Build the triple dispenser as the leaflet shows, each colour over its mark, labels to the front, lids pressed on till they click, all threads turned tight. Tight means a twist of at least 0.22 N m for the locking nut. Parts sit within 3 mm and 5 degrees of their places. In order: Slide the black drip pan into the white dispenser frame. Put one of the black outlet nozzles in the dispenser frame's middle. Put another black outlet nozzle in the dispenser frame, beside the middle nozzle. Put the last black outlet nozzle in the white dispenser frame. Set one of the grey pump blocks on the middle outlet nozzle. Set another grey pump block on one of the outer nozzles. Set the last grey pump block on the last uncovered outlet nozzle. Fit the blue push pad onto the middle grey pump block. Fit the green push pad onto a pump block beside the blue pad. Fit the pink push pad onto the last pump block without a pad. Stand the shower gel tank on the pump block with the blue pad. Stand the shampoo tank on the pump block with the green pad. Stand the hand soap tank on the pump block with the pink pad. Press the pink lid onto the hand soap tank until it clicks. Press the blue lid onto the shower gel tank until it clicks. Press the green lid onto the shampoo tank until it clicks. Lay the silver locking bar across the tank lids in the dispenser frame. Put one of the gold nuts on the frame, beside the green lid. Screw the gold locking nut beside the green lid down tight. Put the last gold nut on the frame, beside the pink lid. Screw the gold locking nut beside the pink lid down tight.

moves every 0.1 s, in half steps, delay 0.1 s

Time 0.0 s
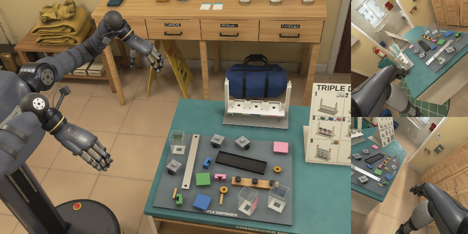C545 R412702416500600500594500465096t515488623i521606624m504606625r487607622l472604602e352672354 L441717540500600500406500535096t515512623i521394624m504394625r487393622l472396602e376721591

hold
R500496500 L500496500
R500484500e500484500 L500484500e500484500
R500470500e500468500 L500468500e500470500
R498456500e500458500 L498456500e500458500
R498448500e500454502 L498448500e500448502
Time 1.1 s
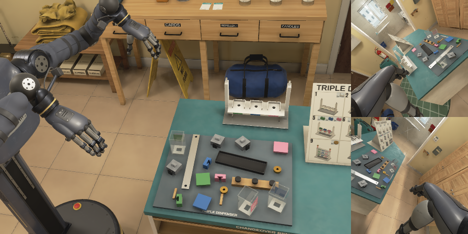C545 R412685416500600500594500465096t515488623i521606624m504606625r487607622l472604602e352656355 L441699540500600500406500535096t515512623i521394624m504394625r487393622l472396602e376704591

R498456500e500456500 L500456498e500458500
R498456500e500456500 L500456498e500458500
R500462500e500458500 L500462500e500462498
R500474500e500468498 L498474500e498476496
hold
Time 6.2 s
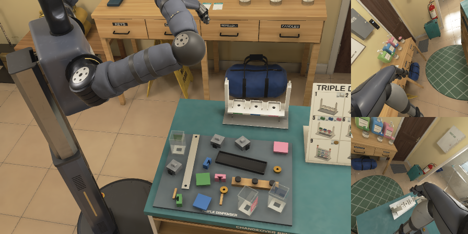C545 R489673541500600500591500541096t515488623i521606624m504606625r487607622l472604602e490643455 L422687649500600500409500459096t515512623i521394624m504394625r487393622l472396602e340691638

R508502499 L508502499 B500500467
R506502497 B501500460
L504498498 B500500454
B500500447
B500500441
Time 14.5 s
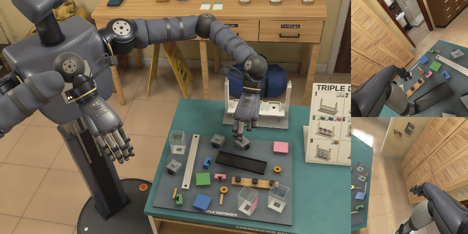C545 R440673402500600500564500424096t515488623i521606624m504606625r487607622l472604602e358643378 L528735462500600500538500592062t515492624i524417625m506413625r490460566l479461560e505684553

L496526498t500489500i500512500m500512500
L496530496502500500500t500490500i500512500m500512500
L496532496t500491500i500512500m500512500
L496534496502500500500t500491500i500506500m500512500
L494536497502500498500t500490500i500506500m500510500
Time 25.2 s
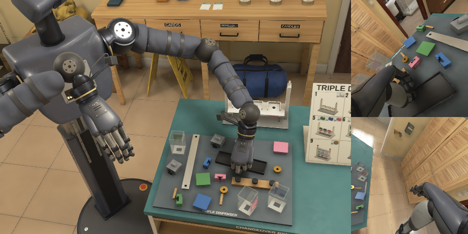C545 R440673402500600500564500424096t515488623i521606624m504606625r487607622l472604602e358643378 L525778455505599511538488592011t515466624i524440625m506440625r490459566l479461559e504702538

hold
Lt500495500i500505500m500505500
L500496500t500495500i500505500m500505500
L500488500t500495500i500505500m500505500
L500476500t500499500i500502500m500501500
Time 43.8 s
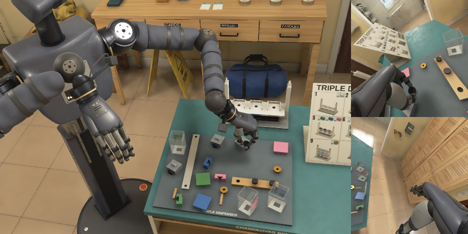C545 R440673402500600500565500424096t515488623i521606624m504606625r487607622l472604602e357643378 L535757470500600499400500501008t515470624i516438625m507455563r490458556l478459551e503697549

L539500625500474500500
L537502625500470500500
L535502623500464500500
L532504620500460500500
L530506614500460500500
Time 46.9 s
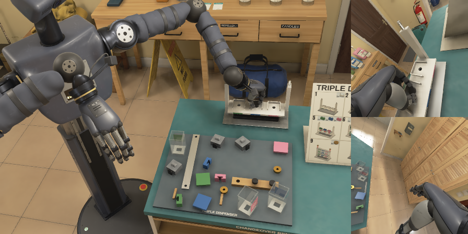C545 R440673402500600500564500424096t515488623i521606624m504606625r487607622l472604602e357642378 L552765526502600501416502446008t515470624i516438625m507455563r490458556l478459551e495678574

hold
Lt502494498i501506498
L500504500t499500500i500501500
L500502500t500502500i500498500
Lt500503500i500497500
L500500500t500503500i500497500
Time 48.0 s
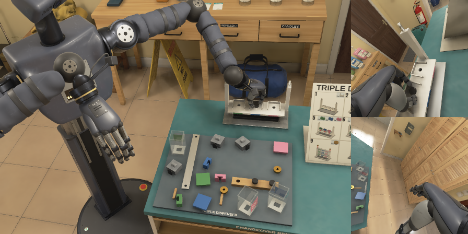C545 R440673402500600500564500424096t515488623i521606624m504606625r487607622l472604602e357642378 L552764525502600501416502446015t515474623i516434625m507455564r490458557l478459552e495678574

L494498430m500502508r500501507l501502506
L494504408t500504501i499496500m499500506
L494508390r500500504l500500503e526560429
L496512380r500500502l500500502e526562411
L497508374500500500500m500500501r500500502e523560400
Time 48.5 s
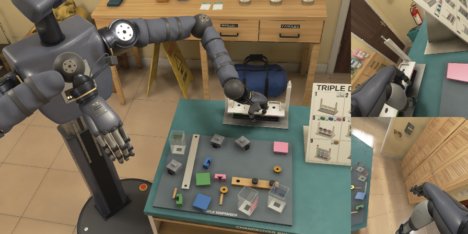C545 R440673402500600500564500424096t515488623i521606624m504606625r487607622l472604602e358643378 L550764502502600501416502446019t515477625i515429625m506457573r490459564l478461558e500689563

L499504374m500500501e517554394
L501500373e510544389
L503500373500500500500e506534381
L503500373e499524378
L505500375498500500500
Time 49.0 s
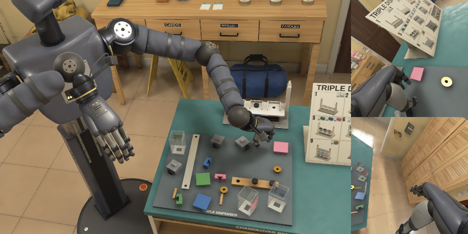C545 R440673402500600500564500424096t515488623i521606624m504606625r487607622l472604602e358643378 L550765468501600501416501446020t515478625i515428625m506457574r490459566l478461559e504703533

L507500377498500500500
L508502385
L506502403500500500500
L506502425
L506502453
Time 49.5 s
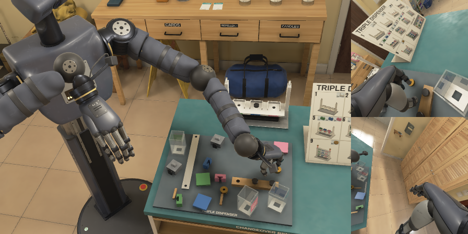C545 R440673402500600500564500424096t515488623i521606624m504606625r487607622l472604602e358643378 L552765438500600501416500445020t515478625i515428625m506457574r490459566l478461559e498704500

L504504476
L501504492
L500500498
hold
hold
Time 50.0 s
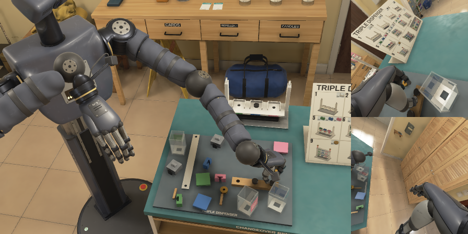C545 R440673402500600500565500424096t515488623i521606624m504606625r487607622l472604602e358643378 L552766433500600501416501446020t515478625i515428625m506457574r490459566l478461559e495703490

L500508500
L502516500498500500500
L502526500
L502532500
L500528500
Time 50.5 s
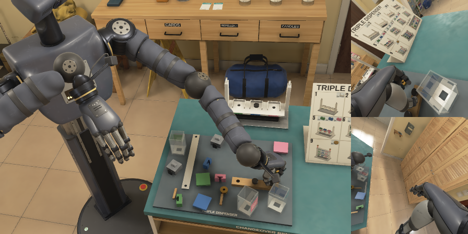C545 R440673402500600500564500424096t515488623i521606624m504606625r487607622l472604602e357643378 L553770433500600500416500445020t515478625i515428625m506457574r490459566l478461559e494704490

L498520500
hold
hold
hold
Lt500494500i500509500
Li500510500
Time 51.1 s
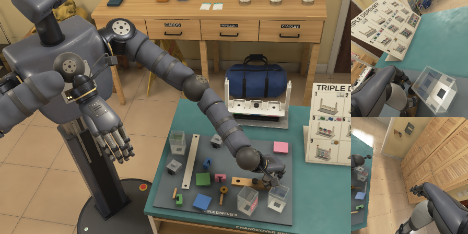C545 R440673402500600500564500424096t515488623i521606624m504606625r487607622l472604602e357643378 L552774433500600500416500446020t515478625i515428625m506457574r490459566l478461559e492706488

L500500500t500494500i500506500
Lt500495500i500504500
Lt500499500
Lt500494498i501508498m500500499r500500499
Lt501491497i502511496m500500497r500500497l501500497
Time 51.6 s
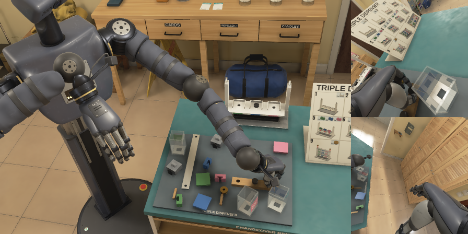C545 R440673402500600500564500424096t515488623i521606624m504606625r487607622l472604602e357643378 L553774433500600500416500446010t515471625i515436626m506457574r490459566l478461559e492706488

Lt501494498i501506498
L500498500t501493499i501506499m500500497r500500497
L500492500m500500497r500500497l500500498
L500484500t501492498i501507498m500500497l500500498
L500474500i501508498m500500497r500500497l500499498
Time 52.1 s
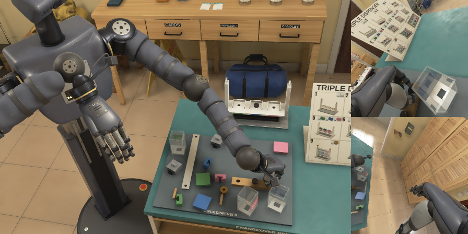C545 R440673402500600500564500424096t515488623i521606624m504606625r487607622l472604602e357643378 L553773433500600500416500446009t515471624i516438626m506456570r490460562l479461556e492706488

L500468500i501507498m500500497r500500497l500499498
L500466502m500500497e515482511
L500470500t501492498i501508497m500500497r500499498l500499498
L500478502i501509497
L500486500t501491498m500499498r500499498l500499498
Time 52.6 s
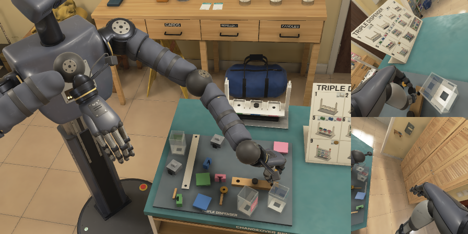C545 R440673402500600500565500424096t515488623i521606624m504606625r487607622l472604602e358642378 L553765433500600500416500446008t515470624i516438626m506456566r490459558l478460553e495702491

L500494500m500499498
Lr499499499
Lt501490497i502510497r499499499
hold
L496498504t501489497r500499499
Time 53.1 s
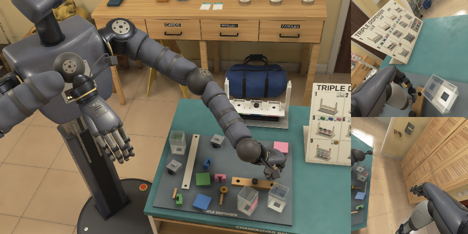C545 R440673402500600500564500424096t515488623i521606624m504606625r487607622l472604602e357643378 L553764433500600500416500446009t515470624i515439625m506455563r490458557l478459551e496702491

L493492511i501511497
L492486525
L494482545
L496482567t501489497i502512496
L500484588t501488497
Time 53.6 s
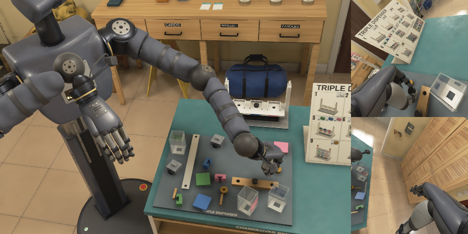C545 R440673402500600500564500424096t515488623i521606624m504606625r487607622l472604602e357643378 L551761438501600500416500446008t515470624i515438625m506455563r490457556l478459551e499702499

L509488604t501486496i502514495
L516494613
L520500617e513482609
L522500617t502486496
L522500617
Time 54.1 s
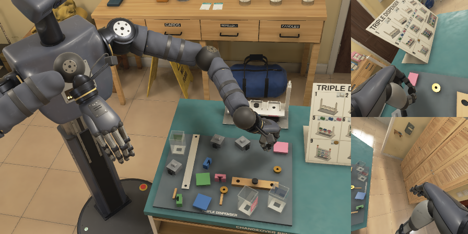C545 R440673402500600500565500424096t515488623i521606624m504606625r487607622l472604602e357643378 L554759466501600499416500446008t515470624i515439625m506455563r490457556l478459551e505701528

L524498616
L526498616
L530498614
L532498612
L533500608
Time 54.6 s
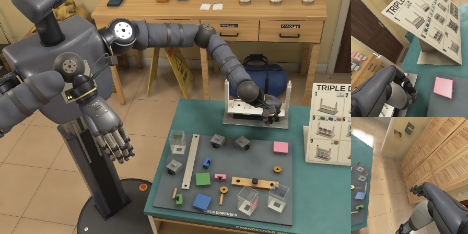C545 R440673402500600500565500424096t515488623i521606624m504606625r487607622l472604602e357643378 L561759497500600500416500446008t516470624i515439625m506455563r490457556l478459551e503693554

L530500594
L525500576
L519502555
L511502535
L505502516
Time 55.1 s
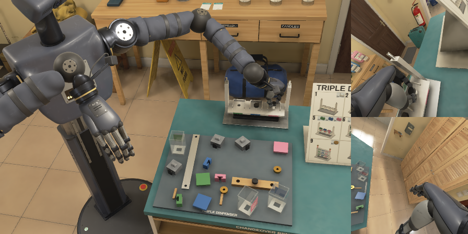C545 R440673402500600500564500424096t515488623i521606624m504606625r487607622l472604602e357643378 L569759520500600499416500446008t516470624i515439625m506455563r490457556l478459551e499685566

L503500506
hold
hold
L498500500502500500500
L498502498504500498500
L500504496
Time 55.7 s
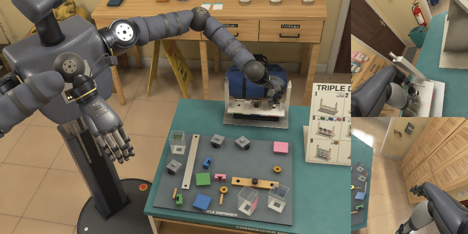C545 R440673402500600500564500424096t515488623i521606624m504606625r487607622l472604602e357643378 L569759522500600500416500446008t516470624i515439625m506455563r490457556l478459551e499684567

L500508498
L500510500
L500510500
L500508500
L498508500
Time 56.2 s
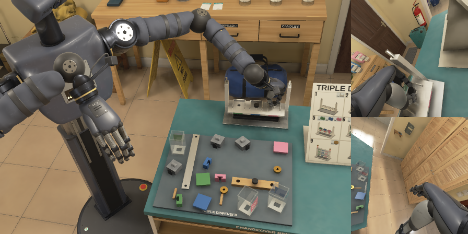C545 R440673402500600500564500424096t515488623i521606624m504606625r487607622l472604602e358643378 L570761522501600501416502446008t516470624i515439625m506455563r490457556l478459551e499686566

L498510500
L500510500
L500510500
L500510500
L500508500
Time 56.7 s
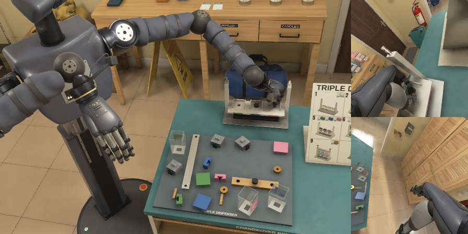C545 R440673402500600500564500424096t515488623i521606624m504606625r487607622l472604602e358643378 L569764522501600501416502446008t516470624i515439625m506455563r490457556l478459551e499687566

L500508500
L500506500
L498506500
hold
hold
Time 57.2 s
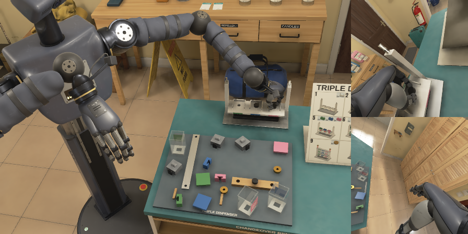C545 R440673402500600500564500424096t515488623i521606624m504606625r487607622l472604602e358643378 L569765522501600501416502446008t515470624i515439625m506455563r490457556l478459551e499687565

Lt501490498i502511497
L500504500t500497499i500504499
L500502500t500501500i500499500
Lt500502500i500498500
L500500500t500503500i500497500
L500498500t500504500i500497500
L500494498
L497488494502502500500i499497500m500500501r500500501
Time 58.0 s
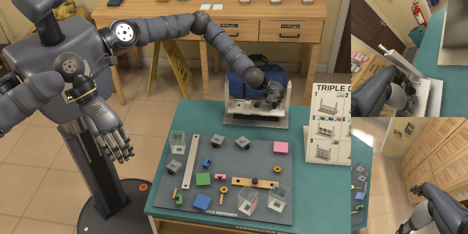C545 R440673402500600500564500424096t515488623i521606624m504606625r487607622l472604602e357643378 L569765521501600501416502446014t515474624i515435625m506455563r490457556l478459551e499687565

L492486479502506502500t500500501i500498500m500500502r500503503l501502503e505492494
L486488459504510502500i500498500m500501507r500502506l501502505
L476492436506516503500m500501505l500501504
L468498414506522505500t500503500i500496500m500503505r500500503l500500502
L465504395508530505500m500501504r500500502l500500502
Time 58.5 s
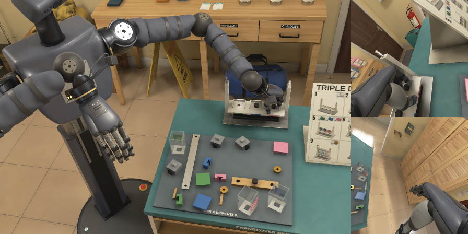C545 R440673402500600500564500424096t515488623i521606624m504606625r487607622l472604602e358643378 L565762511499600505411502454016t515475625i515432625m506456569r490459561l478460555e501688562

L462508385512536505500r500500502
L458508381514540505500r500500502
L456506381514542503500m500499502r500500502l500500502
L456504381516546503500r500500502
L456502381518550502500m500499502r500500502e509520419
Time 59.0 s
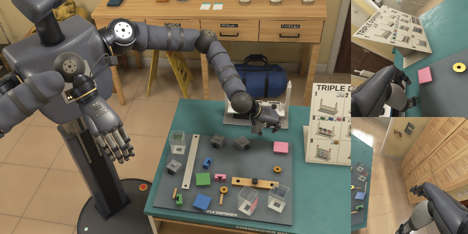C545 R440673402500600500564500424096t515488623i521606624m504606625r487607622l472604602e358643378 L554764481499598517401501488020t515478625i515428625m507457573r490460564l478461558e504697546

L456502381518552500500l501500501e507514417
L454504382518552496500e501514418
L454506386518552494500
L454506392518550494500
L462508411516544495500
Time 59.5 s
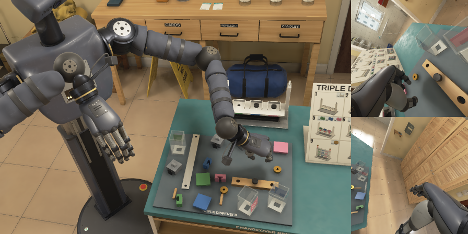C545 R440673402500600500564500424096t515488623i521606624m504606625r487607622l472604602e358642378 L543765450513594532407501536020t515478625i515428625m507456574r490460566l479461559e504702524

L470508430510534495500
L482506455506522495500
L490504475504512498500
L495502490500506500500
hold
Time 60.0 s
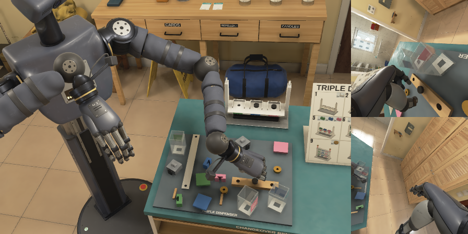C545 R440673402500600500564500424096t515488623i521606624m504606625r487607622l472604602e358642378 L537766436524590535417500556020t515478625i515428625m507456574r490460566l479461559e502704512

hold
hold
L500506500
L500514502
L500526502
L502532500
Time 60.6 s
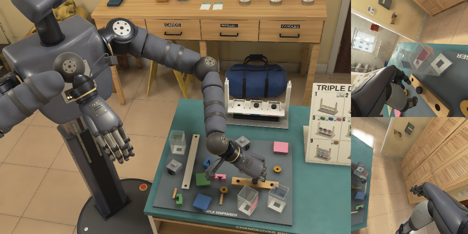C545 R440673402500600500564500424096t515488623i521606624m504606625r487607622l472604602e357643378 L537768436524591535418500557020t515478625i515428625m507456574r490460566l479461559e502705512

L500528500e495508492
L500520500e499500494
L500508500e500500496
hold
hold
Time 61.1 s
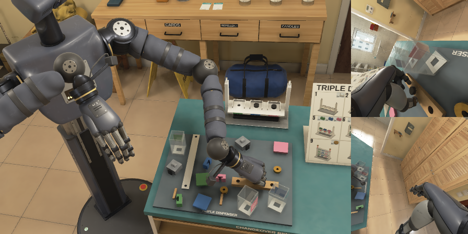C545 R440673402500600500564500424096t515488623i521606624m504606625r487607622l472604602e357643378 L537774436524591535418500557020t515478625i515428625m507456574r490460566l479461559e501706511

Lt500495500i500504500
Lt500494500i500510500
Li500505500
Lt500495500i500506500
Lt500495500i500504500
